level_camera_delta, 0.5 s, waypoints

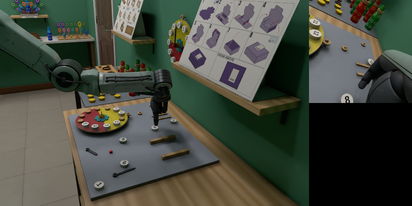R 18 535 998, -1 100 0, 5 0 100, 24, tips 20 26 148, 20 86 150, 8 52 89, -14 48 79. Base. Camera 610, 1 42 91, 100 -2 0

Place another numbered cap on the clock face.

R494525500500496499501t500501500i500500500m500500500r500500500
